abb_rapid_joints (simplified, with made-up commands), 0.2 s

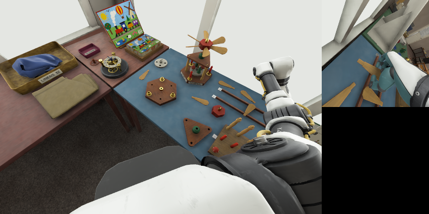R joints 19 58 54 26 -110 112, 226 -721 59, -6 16 -98, -86 -51 -3, 16, tips 17 24 107, 17 67 108, 6 44 64, -10 41 57, -22 42 51. Torso joints 343. Base. Camera 75 -30 628, 49 -18 -85, -32 -95 1
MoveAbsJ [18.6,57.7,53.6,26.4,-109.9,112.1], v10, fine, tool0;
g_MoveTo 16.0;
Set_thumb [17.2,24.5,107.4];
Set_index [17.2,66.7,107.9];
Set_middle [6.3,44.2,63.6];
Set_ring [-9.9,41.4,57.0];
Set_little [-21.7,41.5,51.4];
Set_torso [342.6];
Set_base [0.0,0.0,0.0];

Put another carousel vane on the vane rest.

MoveAbsJ [20.1,58.8,58.1,28.4,-109.2,106.4], v300, fine, tool0;
g_MoveTo 1.1;
Set_thumb [17.1,30.1,104.9];
Set_index [18.3,59.5,105.1];
Set_middle [6.3,44.6,63.3];
Set_ring [-10.5,41.8,56.5];
Set_little [-21.5,41.4,50.9];
Set_base [0.1,0.0,0.0];
